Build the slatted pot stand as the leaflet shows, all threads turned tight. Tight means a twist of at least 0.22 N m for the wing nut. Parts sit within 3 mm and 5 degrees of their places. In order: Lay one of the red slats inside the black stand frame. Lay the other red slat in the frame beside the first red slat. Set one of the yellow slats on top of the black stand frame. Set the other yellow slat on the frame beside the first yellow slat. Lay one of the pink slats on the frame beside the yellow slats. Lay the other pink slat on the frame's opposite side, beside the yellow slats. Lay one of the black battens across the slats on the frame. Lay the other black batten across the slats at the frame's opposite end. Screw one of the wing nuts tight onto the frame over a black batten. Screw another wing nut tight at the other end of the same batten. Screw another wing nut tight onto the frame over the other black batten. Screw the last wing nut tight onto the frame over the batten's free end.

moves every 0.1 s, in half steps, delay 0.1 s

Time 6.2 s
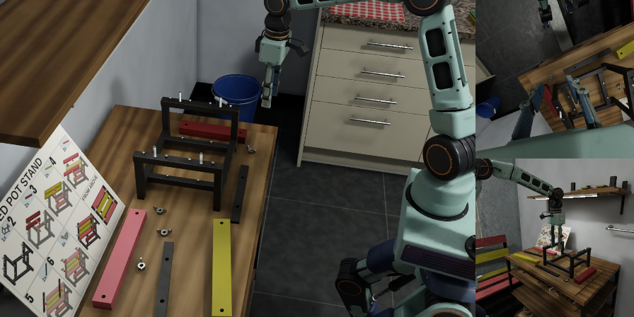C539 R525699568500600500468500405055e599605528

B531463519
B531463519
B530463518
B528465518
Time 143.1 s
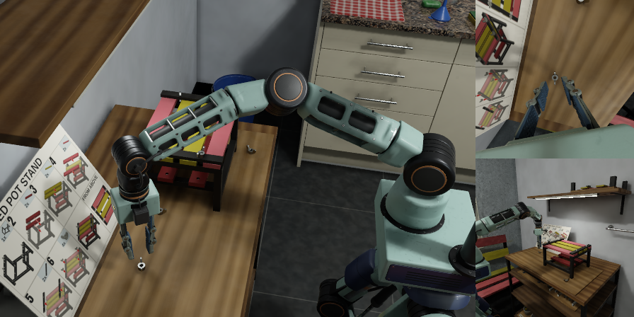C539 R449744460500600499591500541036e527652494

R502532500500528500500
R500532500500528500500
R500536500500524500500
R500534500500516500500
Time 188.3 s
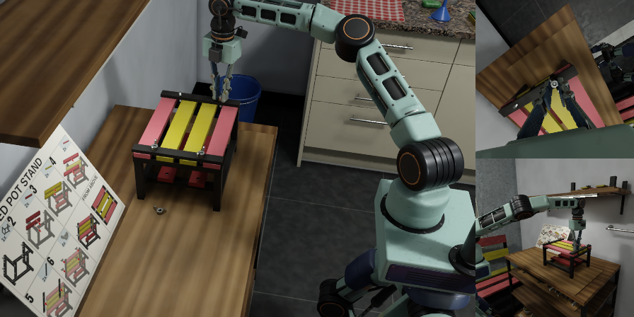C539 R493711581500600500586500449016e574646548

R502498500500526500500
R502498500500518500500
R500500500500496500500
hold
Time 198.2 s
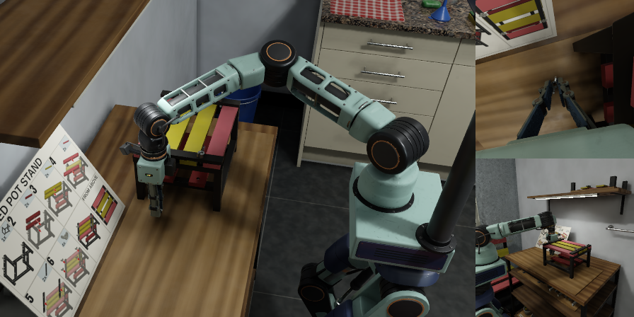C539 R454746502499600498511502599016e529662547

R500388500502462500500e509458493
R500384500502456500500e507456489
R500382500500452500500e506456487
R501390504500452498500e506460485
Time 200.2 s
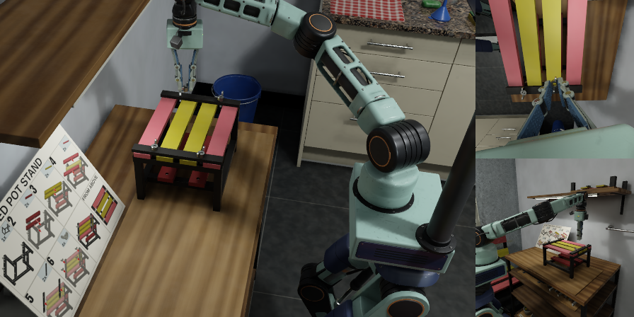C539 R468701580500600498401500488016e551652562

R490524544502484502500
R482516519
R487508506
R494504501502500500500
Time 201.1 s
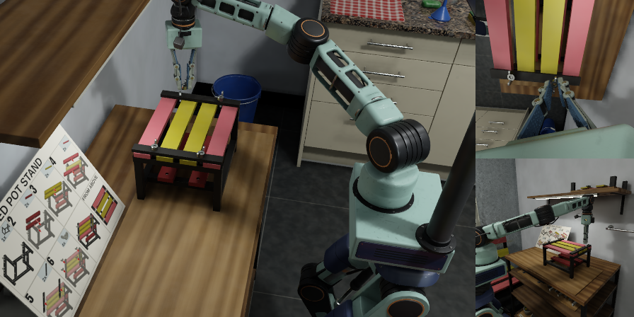C539 R466705587500600499402500481016e548655561

R492502501
R490504501
R490504501
R490504501
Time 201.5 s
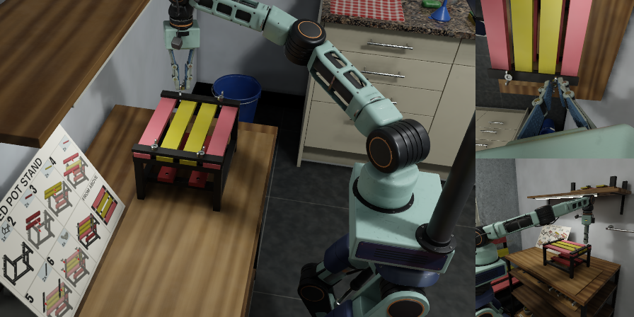C539 R464705587500600499402500481016e545655559

R492508501
R494510503
R496510503
R498510500
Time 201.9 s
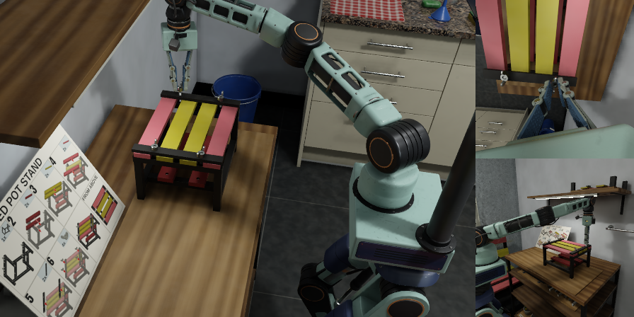C539 R463707587500600499402500481016e544656559

R500510500
R500510500
R500512500
hold
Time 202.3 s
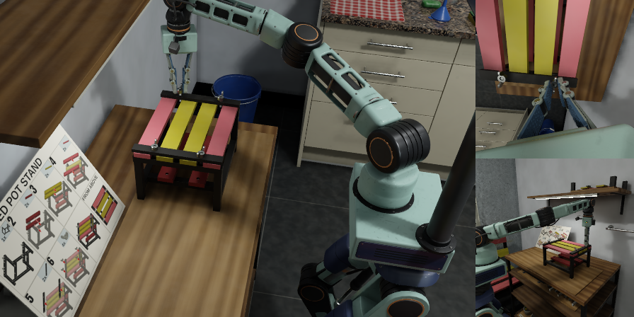C539 R463709587499600500402499481016e544657559

R500510500
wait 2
R500510500500548498500
R500510500498596498500
R500504498498614500500
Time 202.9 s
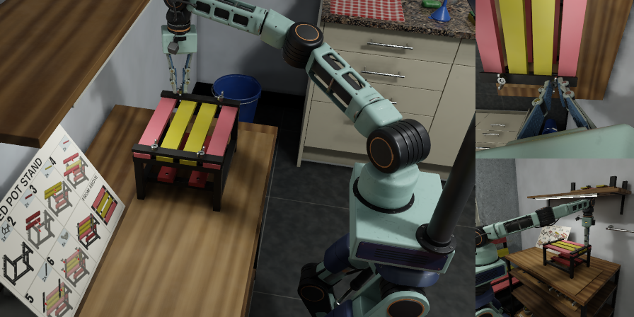C539 R463710587500600500400500505016e544657559

R500502498500616500500e500502502
R500502498500614500500
R498502498500616500500
R498500500500616500500
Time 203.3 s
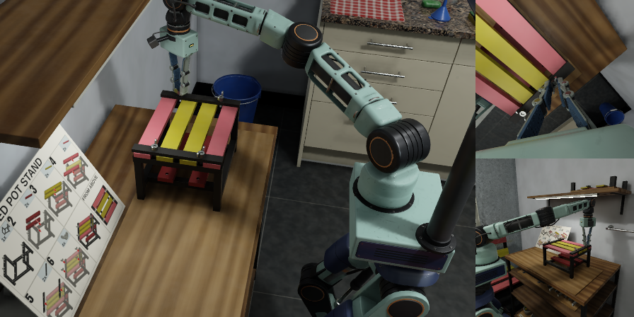C539 R463710587500600499440501580016e544657559

R498500500500614500500
R498500500500614500500
R498498500502616500500
R498498500502616500500
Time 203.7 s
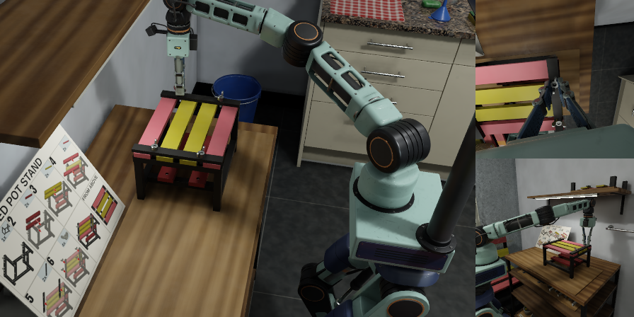C539 R463710587500600499522501598016e544655559

R498498500502614500500
R498498500502614500500e502498498
R498496500502616500500
R500496502502616500500
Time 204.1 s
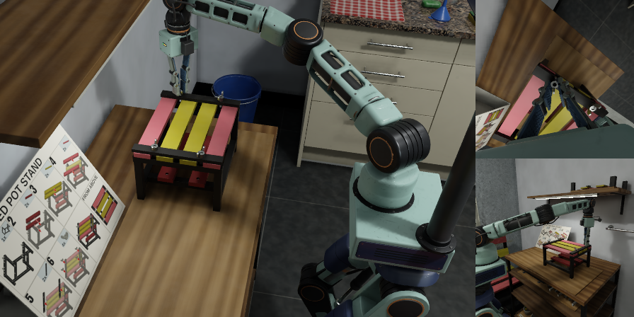C539 R463710587500600499589500546016e544654558

R500496502502614500500
R500496502502616500500
R500494502502616500500
R500494502502616500500
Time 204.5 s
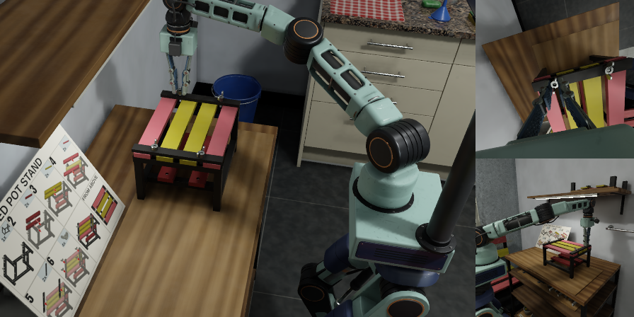C539 R463710587500600499593499463016e544653558

R500494502502618500500
R500494500500616500500e500498498
R500492500500606500514
R502492500500566500500
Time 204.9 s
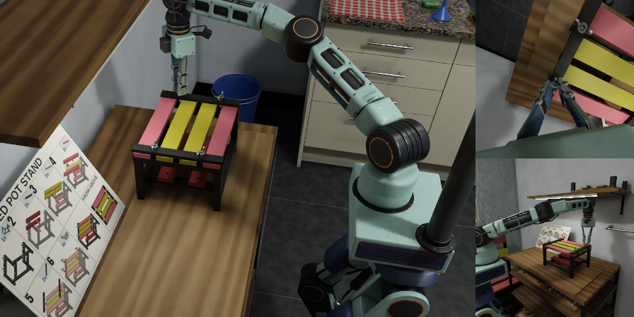C539 R463710587500600499531499405016e544652557

R502494500502522500500
hold
R498502500500500500500
R502492500501500508500
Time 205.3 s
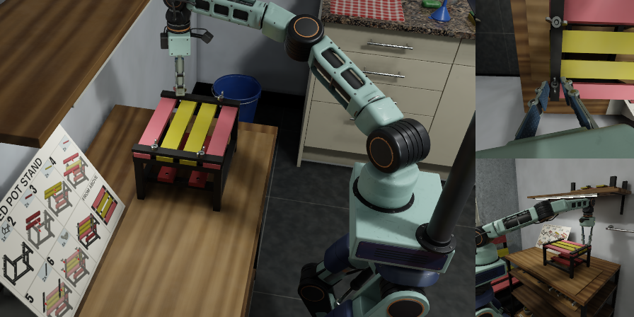C539 R463709587500600500512500401030e544651557

R504482499502500518500
R508472499503500520500
R505474493502498516470
R502484482
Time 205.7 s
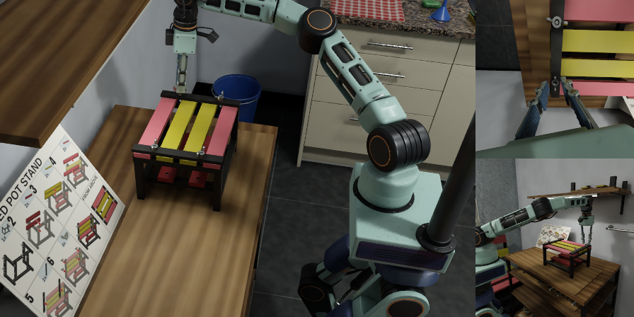C539 R464705587489599502512503401030e557645562

R504498473500500502500
R502508471
R505514477
R502520488498500500500
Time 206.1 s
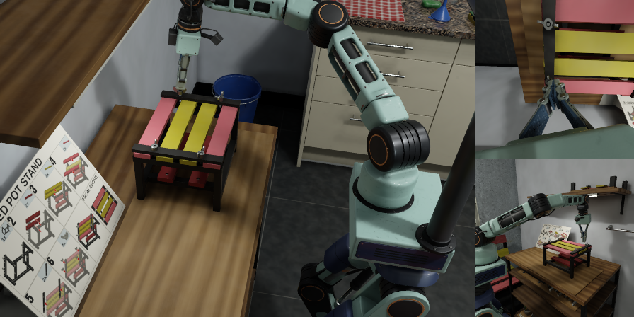C539 R464704581486599503512504401000e560643563

R500522498
R500516502
hold
hold
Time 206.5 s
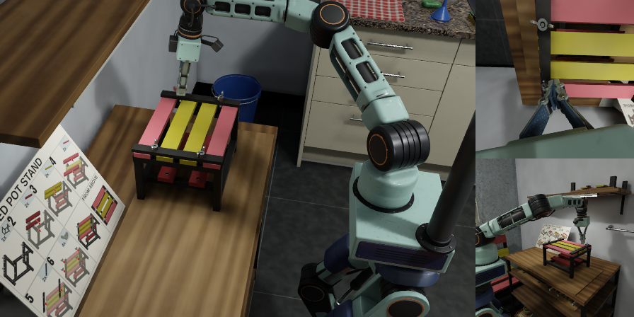C539 R464708581486599502512504401000e561644564

hold
R476498505502484502500
R453496512506470501500
R456500530506464501500
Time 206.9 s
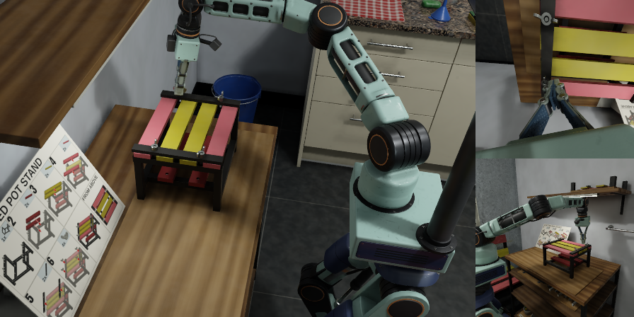C539 R460708582485599502523506403000e555646562

R478500547506464499500
R506498558506464501500
R529502551506464501500
R549504532508464499500
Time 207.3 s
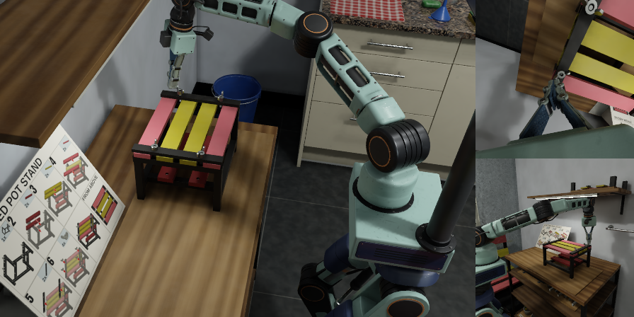C539 R459708592484599502549509413000e553650562

R558504510508464499500e567496533
R552504479506462499500e569492529
R541504458506464497500
R516502443506464497500
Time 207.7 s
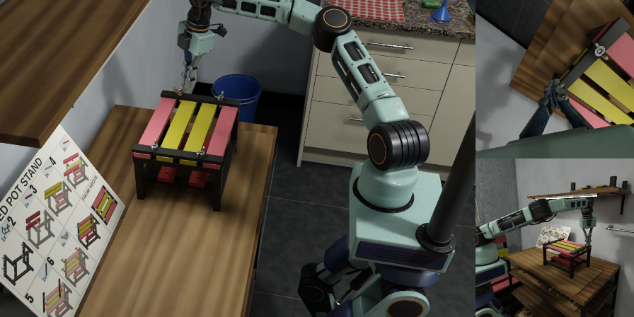C539 R470709590484599503571513431000e566648568

R490500443504464497500
R465498454504464497500
R448496471504464499500
R443496498504462499500
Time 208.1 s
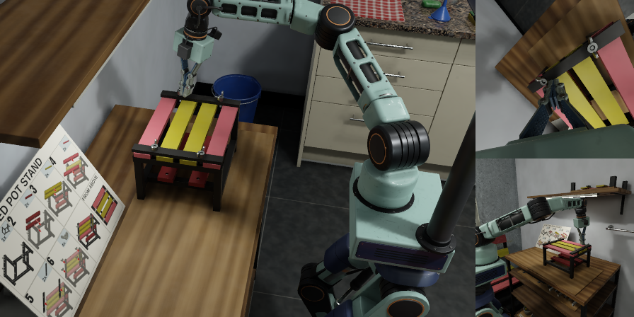C539 R464708580485599503587515453000e562648566

R447498523506462499500
R466498545506464499500
R490498556506466499500
R518500558506464501500
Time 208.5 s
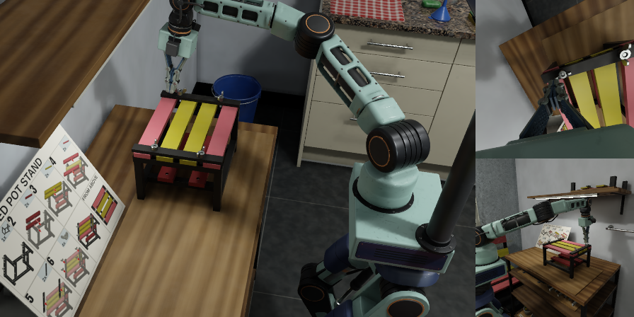C539 R457708588485599502597515480000e550652562

R539504547508464501500
R553504521508464499500
R558504496506464499500e569496533
R549504471506462499500e566496527
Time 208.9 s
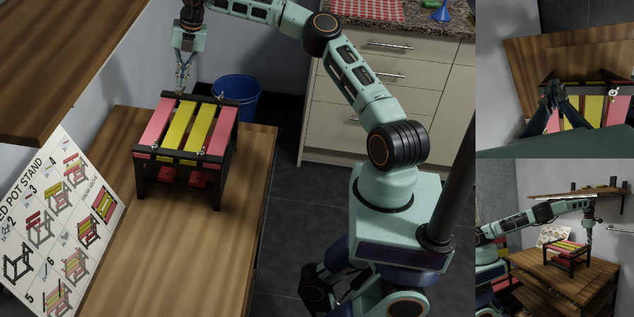C539 R467709593484599503599515508000e561652567

R532504451506462499500e547496518
R504502441504464497500e515494504
R478500444504464497500e483496492
R454498462504464497500e455504484
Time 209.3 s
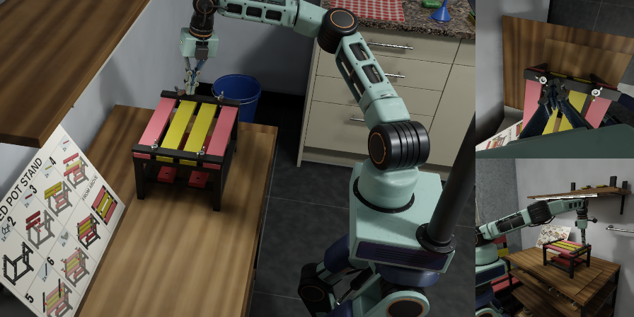C539 R469709582484599503593514535000e566651569

R443496482504464499500e441512480
R443496510506464499500
R456498534506464499500
R475496552506462499500
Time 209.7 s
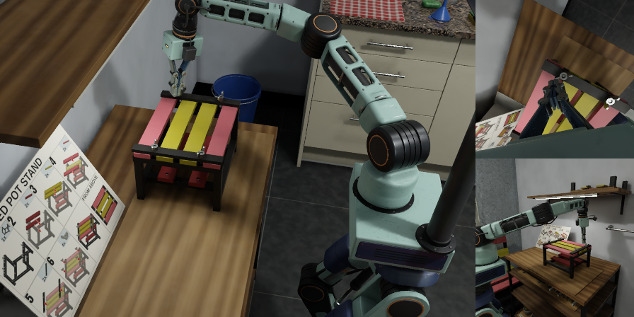C539 R458708583485599502579511560000e553654564

R500500559506464499500
R527502551508464501500
R547504536508464501500
R558504512506464499500
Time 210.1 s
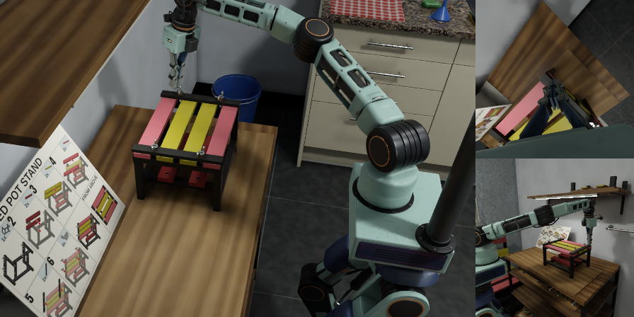C539 R464709594484599502556507582000e555655566

R556504484506464499500
R543504460506464499500
R521502447506464499500e534500513
R490500441506464497500
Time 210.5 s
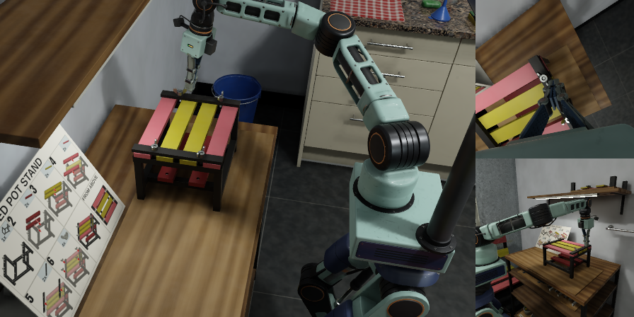C539 R471709585484599504532502595000e568654571

R467500450504464497500
R452496474504462497500
R450494501504464497500
R465484507504464499500
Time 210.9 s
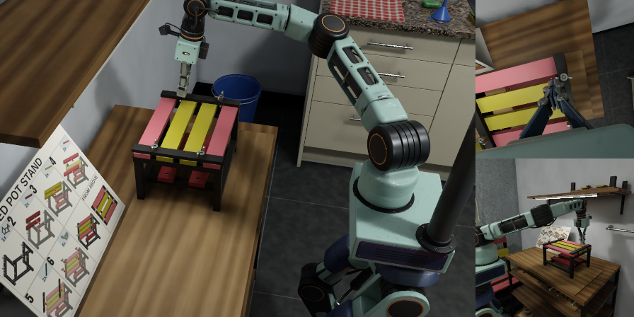C539 R461708581485599502504499600000e558654567

R491476505506464501500
R508476513506464501500
R513486520506464499536
R513496524506464499500
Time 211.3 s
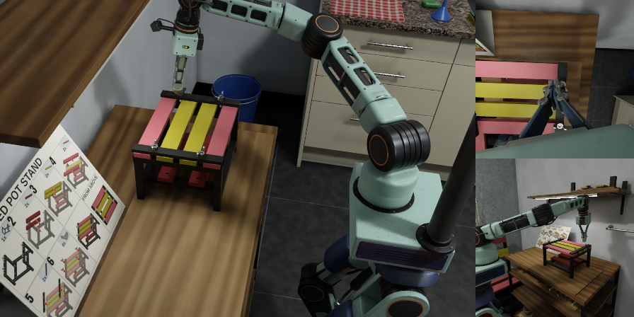C539 R462704583484599502480495598000e557653566

R513502522506466499500
R508502515504480499500
hold
hold
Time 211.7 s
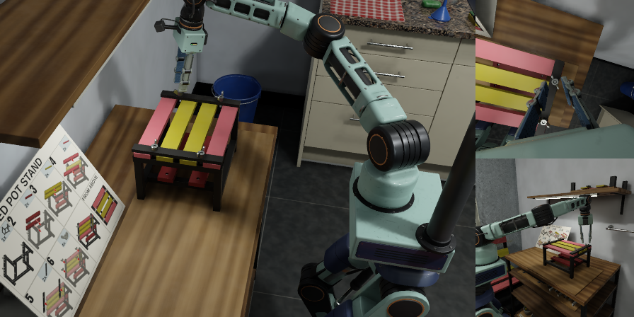C539 R464704587484599502464492593036e559654567

hold
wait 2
R498514500498484486500
R496526501496470474500
R492530497499472478500
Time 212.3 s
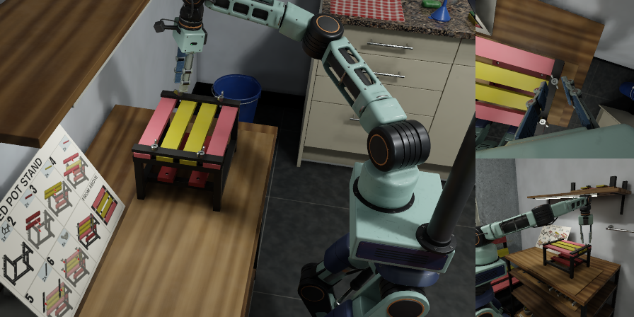C539 R464706587491600500457496590036e551655563

R498524498500482486500
R502512502501492492500
R498504500500498498472
hold
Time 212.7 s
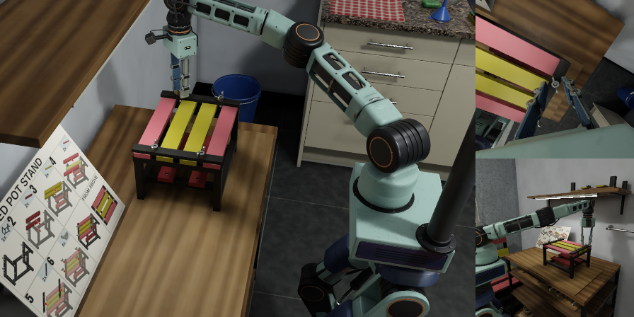C539 R463710587500600499447501585036e544657559

hold
hold
R502500498
hold
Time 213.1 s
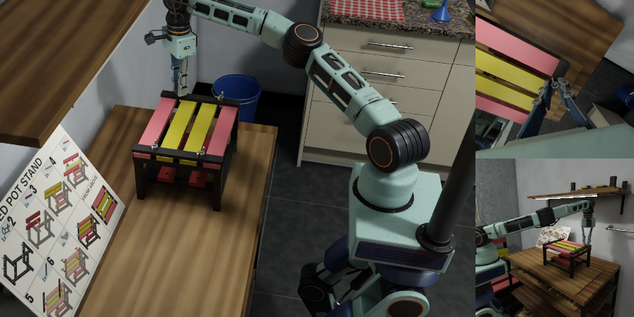C539 R463710587500600499447501585017e545657560

hold
hold
R502500498500544500500
R502500498500588500500
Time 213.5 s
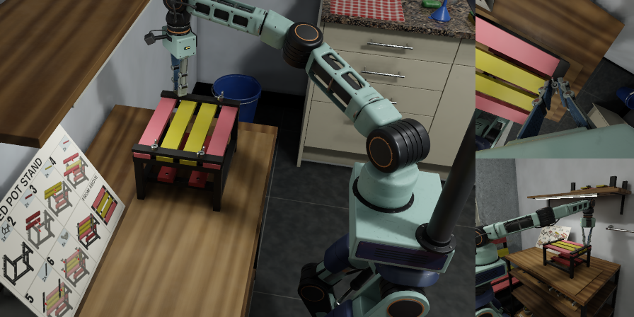C539 R463710587500600499458500591017e545657560

R502500498500604500500
R502500498500606500500e500502502
R502500498500606500500
R502500498500604500500
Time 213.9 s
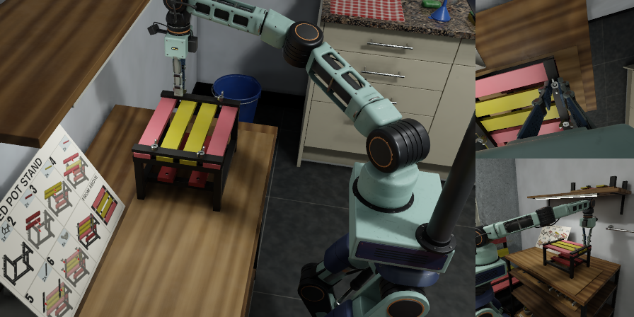C539 R463710587500600500534501594017e545657560

R502500498500606500500
R502500498500604498500
R501500496500576498500
R501500496500552500500
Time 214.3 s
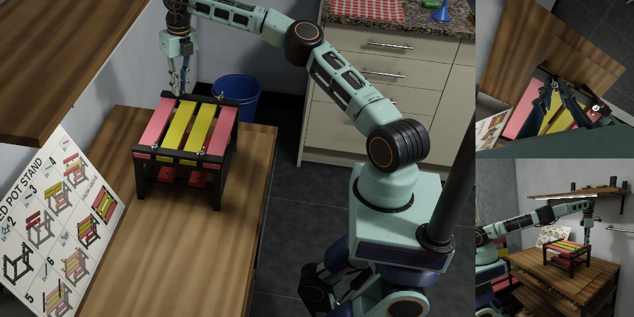C539 R463711587500600500587500550017e545655559

R501500496500540500500
R501500496500536500500
R499500496498536500500
R499500496498538500500
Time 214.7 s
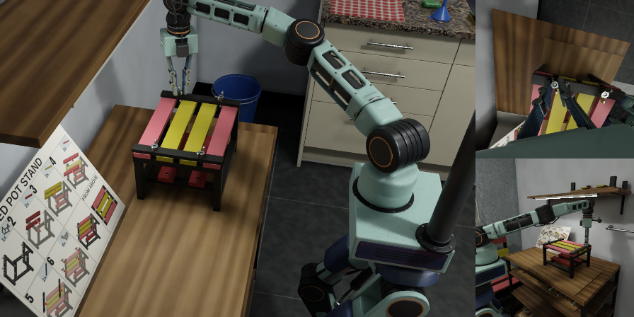C539 R463711587500600500597500523017e545655559

R499500496500536500500
R499500496500536500500
R499500496498536500500
R499500496498536500500
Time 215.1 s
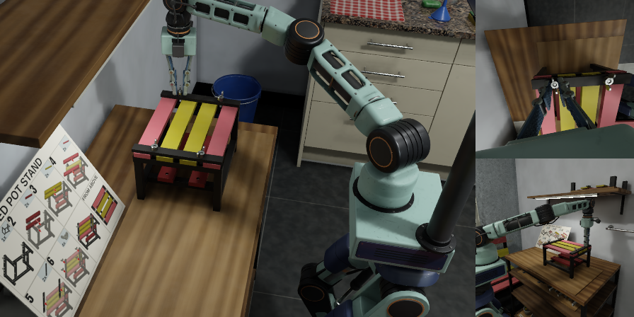C539 R463711587500600500600500496017e545654559

R499500496498536500500
R499500496500536500500e498506502
R499500496500536500500
R499500496498536500500
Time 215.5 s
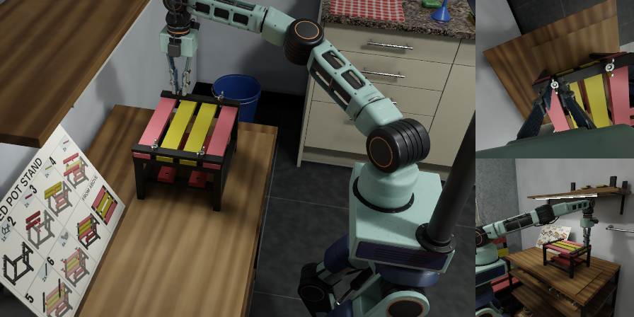C539 R463711587500600500595500470017e545655559

R499500496498538500500
R499500496500536500500
R500500498500536500500
R500500498500536500500
